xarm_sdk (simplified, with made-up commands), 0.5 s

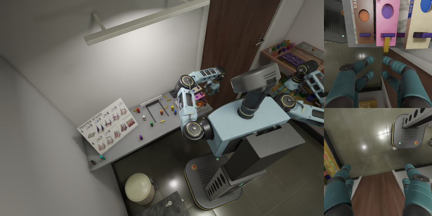R 193 -453 215, 0 1 -100, 2 100 1, 112, tips 19 -66 131, 19 66 131, -19 66 131, -19 -66 131. L 467 -101 101, 15 3 -99, 96 22 15, 16, tips 18 17 131, 19 -16 131, -19 -16 131, -19 16 131. Base. Camera -241 421 1061, 58 -11 -81, -29 -95 -8
right.set_servo_cartesian([192.7, -452.7, 214.6, 179.7, 0.1, 179.1])
right.set_gripper_position(850)
right.move_thumb(18.6, -65.9, 131.1)
right.move_index(18.6, 65.8, 131.2)
right.move_middle(-18.6, 65.7, 131.2)
right.move_ring(-18.6, -65.8, 131.2)
left.set_servo_cartesian([467.5, -101.2, 101.4, 171.4, -0.1, 102.8])
left.set_gripper_position(124)
left.move_thumb(18.5, 16.6, 131.5)
left.move_index(18.6, -15.9, 131.0)
left.move_middle(-18.6, -16.5, 130.7)
left.move_ring(-18.6, 16.0, 131.1)
base.move(0.0, 0.0, 0.0)

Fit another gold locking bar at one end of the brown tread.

right.set_servo_cartesian([193.0, -452.8, 214.4, 179.8, 0.1, 179.1])
right.move_thumb(18.6, -65.8, 131.2)
right.move_index(18.6, 65.7, 131.2)
right.move_ring(-18.6, -65.7, 131.2)
left.set_servo_cartesian([463.9, -78.6, 101.2, 171.2, -0.1, 103.0])
left.set_gripper_position(123)
left.move_thumb(18.5, 16.5, 131.5)
left.move_index(18.6, -15.3, 130.9)
left.move_middle(-18.6, -15.8, 130.6)
left.move_ring(-18.6, 15.6, 130.8)
